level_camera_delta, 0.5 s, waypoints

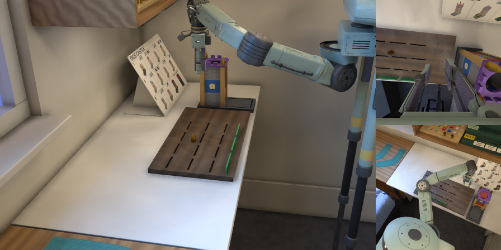R 33 539 1675, 0 100 0, 14 0 99, 32. Base. Camera 770, -1 43 90, 100 3 0

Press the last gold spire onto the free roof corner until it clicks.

R477602334500549500500 B500500500
